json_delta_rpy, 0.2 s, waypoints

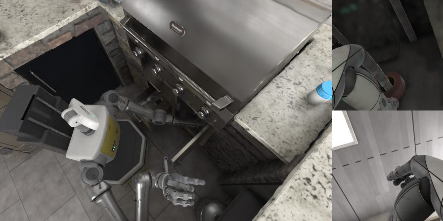R 593 -244 835, 91 -3 42, -41 -30 86, 104, tips 9 -10 133, 25 112 135, 7 113 135, -11 113 131. L 852 202 -10, 17 -13 -98, -96 21 -19, 5, tips 16 -34 135, 17 -64 136, 7 -47 80, -11 -44 71. Camera 523 -249 1395, -6 42 -90, 100 6 -4

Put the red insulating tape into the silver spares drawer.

{"right": {"position": {"x": 0.2, "y": 0.0, "z": -0.3}, "thumb": {"thumb_x": 0.0, "thumb_y": 0.1, "thumb_z": 0.0}, "index": {"index_x": 0.0, "index_y": -0.1, "index_z": 0.0}, "ring": {"ring_x": 0.0, "ring_y": -0.1, "ring_z": 0.0}}, "left": {"position": {"x": -0.1, "y": 0.0, "z": -0.3}, "grip": 0.00, "thumb": {"thumb_x": 1.0, "thumb_y": -6.0, "thumb_z": 0.0}, "index": {"index_x": 1.0, "index_y": 6.0, "index_z": 0.0}, "middle": {"middle_x": -0.1, "middle_y": -0.8, "middle_z": 0.7}, "ring": {"ring_x": 0.0, "ring_y": 0.0, "ring_z": 0.1}}}
